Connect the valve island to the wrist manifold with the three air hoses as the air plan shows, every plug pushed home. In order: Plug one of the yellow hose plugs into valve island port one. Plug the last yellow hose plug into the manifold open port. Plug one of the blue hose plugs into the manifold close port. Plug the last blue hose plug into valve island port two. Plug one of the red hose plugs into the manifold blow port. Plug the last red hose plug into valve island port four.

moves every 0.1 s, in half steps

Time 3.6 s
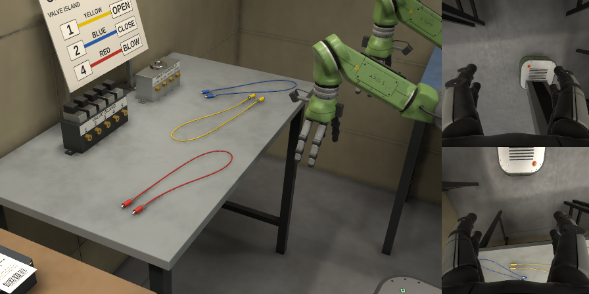C531 R620657617500600500447500415126t518426647i518574647m482574647r482426647e691622607 L570670542500600500553500585126t518574647i518426647m482426647r482574647e641630524

R503500500 L503498500
B502501500
B506505501
R500498500 B512509502
B519514503
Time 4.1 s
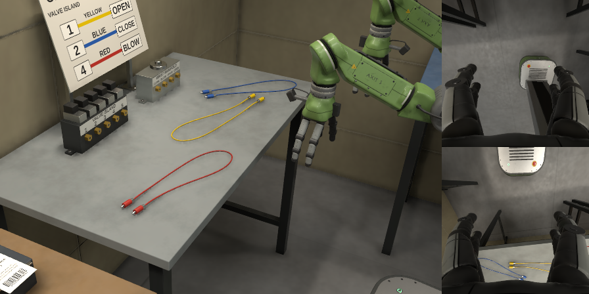C531 R617657617500600500447500415126t518426647i518574647m482574647r482426647e688622607 L567670542499600500553500585126t518574647i518426647m482426647r482574647e638630523

B525519504
B531524505
B536527506
B540530507
B544534508
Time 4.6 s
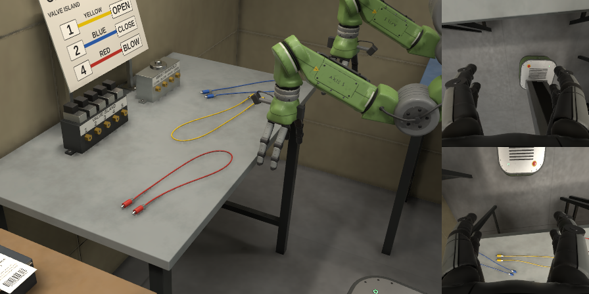C531 R591657613500600500449500414126t518426647i518574647m482574647r482426647e666622605 L543670537500600500551500586126t518574647i518426647m482426647r482574647e617630520

B548537508
B552539508
B554541509
B556543510
B557544510
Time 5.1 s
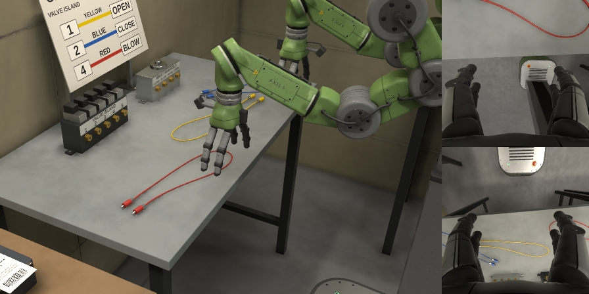C531 R558657607500600500452500412126t518426647i518574647m482574647r482426647e629622600 L512670529500600500548500587126t518574647i518426647m482426647r482574647e584630514

B558544509
L501500499 B558544509
B557543510
B555542510
B552540509
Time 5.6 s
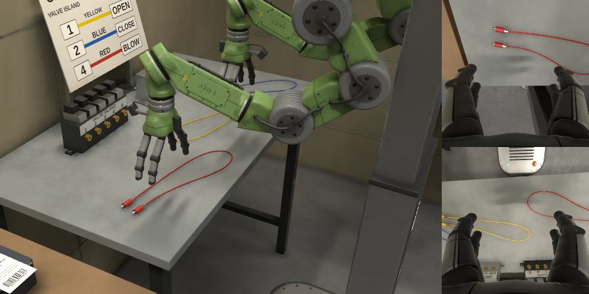C531 R513658597500600500455500411126t518426647i518574647m482574647r482426647e589622594 L470671518500600500545500589126t518574647i518426647m482426647r482574647e547630507

B550538508
B546535507
B542532507
B538529507
B533525506
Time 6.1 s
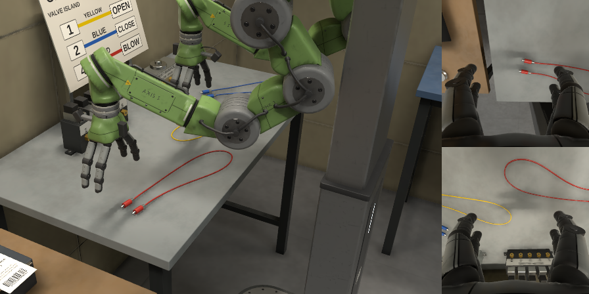C531 R483657589500600500458500409126t518426647i518574647m482574647r482426647e558622588 L442671509500600500543500591126t518574647i518426647m482426647r482574647e518630500

B527520504
B521516503
B515512503
R507498501 B509507502
hold
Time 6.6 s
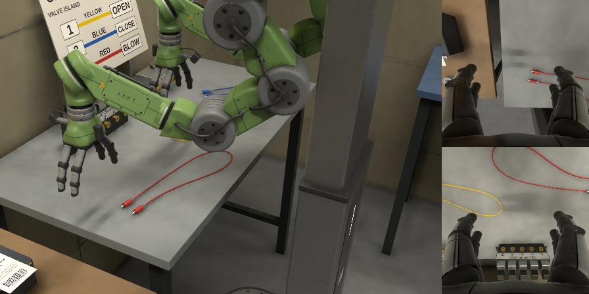C531 R472657586500600500458500409126t518426647i518574647m482574647r482426647e545622585 L432671505500600500542500591126t518574647i518426647m482426647r482574647e506630496

hold
hold
hold
hold
hold
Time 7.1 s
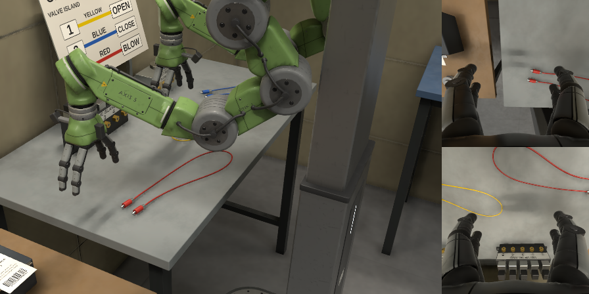C531 R472657586500600500458500409126t518426647i518574647m482574647r482426647e544622585 L432671505500600500542500591126t518574647i518426647m482426647r482574647e505630496

hold
hold
hold
hold
hold
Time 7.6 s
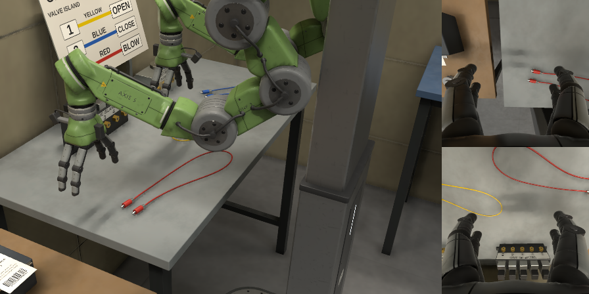C531 R472657586500600500458500409126t518426647i518574647m482574647r482426647e544622585 L432670505500600500542500591126t518574647i518426647m482426647r482574647e505630496

R509508511500506500500t500501500i500499500m500499500r500501500 L487512502
R518518525500514500500t500507500i500494500m500494500r500506500 L467524500e473502503
R527530541500524500500t500512500i500488500m500488500r500512500 L451534485500494500500
R536542555500532500500t500511500i500489500m500489500r500511500 L445536460500486500500
R544550568500538500500t500509499i500489499m500489499r500511499 L455522428500476503500
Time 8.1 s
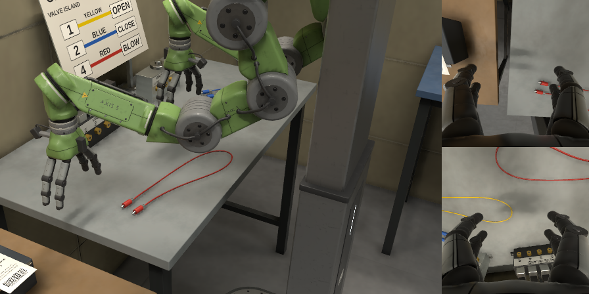C531 R478665596500600499441500419107t518438647i518562647m482562647r482438647e549628586 L421678500501600500535499594126t518574647i518426647m482426647r482574647e497631496

R550554576501542499500t500506500i500489500m500489500r500511500e535538497 L472506401500470503500e487502491
R553554578501544499500t500505500i500489500m500489500r500511500 L490498387500468503500
R554552580503544500500t500505500i500488500m500488500r500512500 L501496387499466501500
R554544583503546500500t500507500i500489497m500489497r500511497 L517496396499466501500
R556536584501548499500t500508500i500489493m500489493r500511493 L530498408499470501500
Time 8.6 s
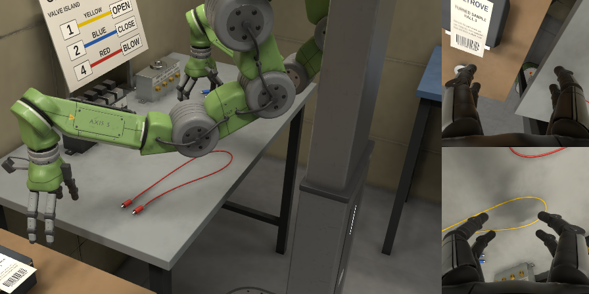C531 R492678618500600499413500450080t518448647i518544645m482544645r482456645e557638584 L421678471500600501506499600126t518574647i518426647m482426647r482574647e493631490

R559524587501548499500t500509500i500487486m500487486r500513486e508504491 L531498428497478500500e512510487
R563514588503548500500t500509497i500488486m500488486r500512486e504492496 L525498452497484500500e508512491
R566506588503550500500t500509494i500489491m500489491r500511491e494502500 L515498475e506504497
R566500588501550499500t500509490i500490496m500490496r500510496e494504503 Le503502500
R565498589501550499500t500511487i500494499m500494499r500506499e481504521 Le500500500
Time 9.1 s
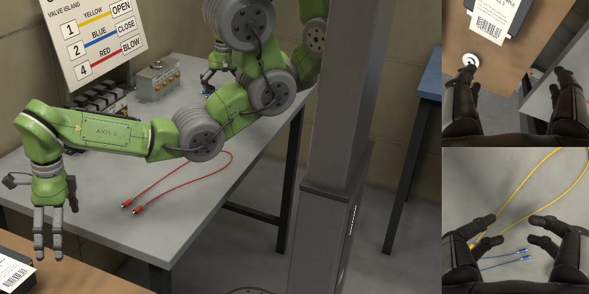C531 R509681641499600499400499494047t518463639i518526631m482526631r482474631e556639584 L425678463500600500496500600126t518574647i518426647m482426647r482574647e496632488

R565498592501550499500t500511490i500495500m500495500r500505500e479502529
R565498592501550499500t500509494i500497500m500497500r500503500
R565496592503550497500t500508498
R566496591503550497500t500502499i500495499m500495499r500505499
R566496591501550499500t500505497i500487495m500487495r500513495
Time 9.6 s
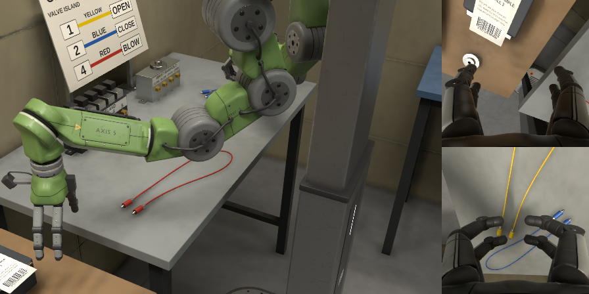C531 R526681666500600499408500539030t518475630i518521630m482521630r482479630e551640595 L425678463500600500496500600126t518574647i518426647m482426647r482574647e496632488

R560496582501544499500t500503500i500500501m500500501r500499500
R551500571501538499500i500503501m500503501r500497501
R532510545503524500500i500507502m500507502
R516518521503510500500r500497501
R506514505501504499500
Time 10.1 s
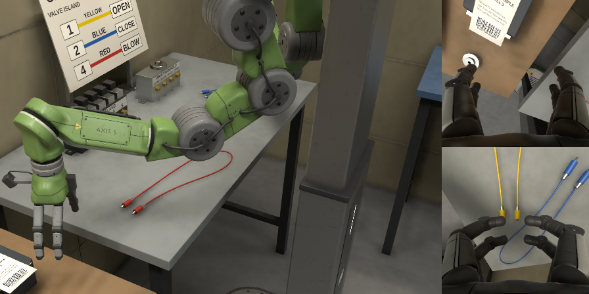C531 R535684679499600499420500560027t518479631i518522630m482522630r482479630e551640606 L425678463500600500496500600126t518574647i518426647m482426647r482574647e496632488

R503506500
hold
hold
hold
R497512497
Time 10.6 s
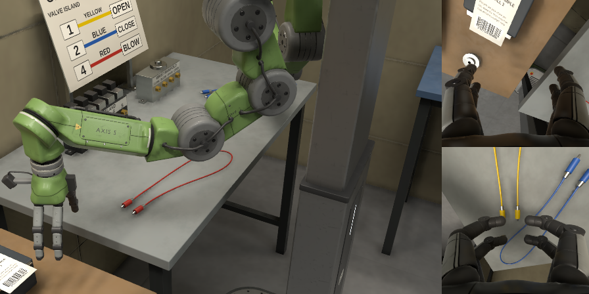C531 R535685679500600500420500561028t518478631i518522630m482522630r482478630e551641606 L425678463500600500496500600126t518574647i518426647m482426647r482574647e496632488

R494526495
R490538493501502501500
R487544491501504501500
R490538491
R494526492501502499500
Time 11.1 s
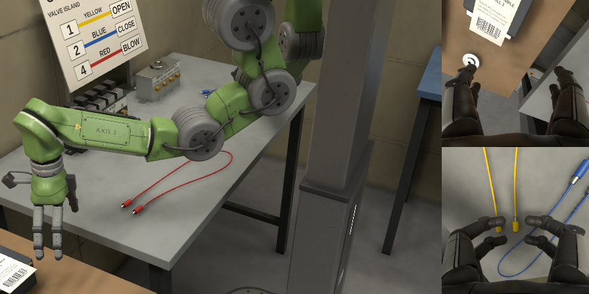C531 R532695677500600500422500562028t518478631i518522630m482522630r482478630e550645604 L425678463500600500496500600126t518574647i518426647m482426647r482574647e496632488

R498514496
hold
R501500499
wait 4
R501498499
hold
hold
hold
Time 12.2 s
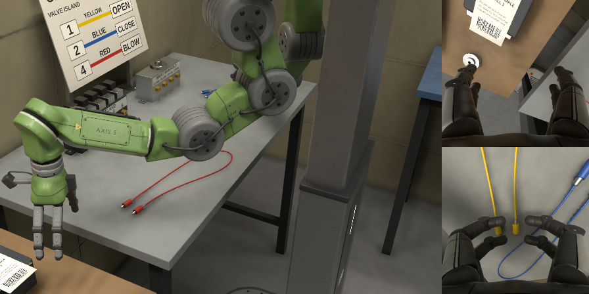C531 R531696676501600500422500562028t518478631i518522630m482522630r482478630e550646603 L425678463500600500496500600126t518574647i518426647m482426647r482574647e496632488

R500516500
R501532501t500504500i500497500m500497500r500503500
R497534506500496500500t500503499i500498499m500498499r500502499
R493528510501494501500t500507497i500492496m500492496r500509496
R489518512501492501500t500501500i500497500m500497500r500503500
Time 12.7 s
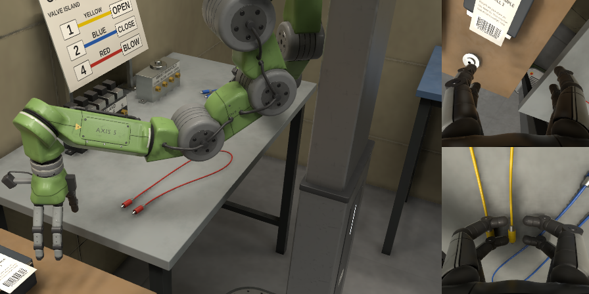C531 R530704678500600500420500560018t518484629i518518628m482518628r482483629e550647604 L425678463500600500496500600126t518574647i518426647m482426647r482574647e496632488

R486512512500490500500t500502499i500494498m500494498r500506498
R488512510500492500500t500502499i500495499m500495499r500505499
R493514505501496501500t500504499i500494498m500494498r500506498
R499510501501498501500t500498502i500503503m500503503r500496503
Ri500505503m500505503
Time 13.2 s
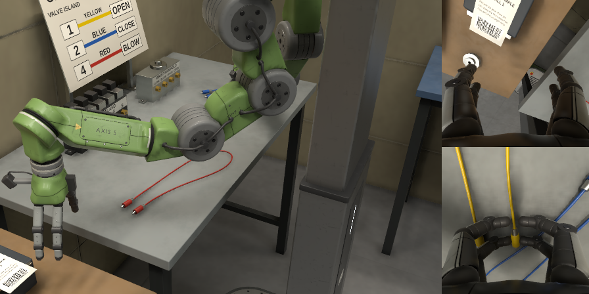C531 R527706680500600500417500556012t518486629i518513629m482514629r482486629e549647606 L425678463500600500496500600126t518574647i518426647m482426647r482574647e496632488

Rm500506504r500494503
Rt500501502i500499502m500500502r500497502
Rt500505501i500497501m500497501r500499501
Ri500496501m500496501r500499501
Ri500496500m500495500
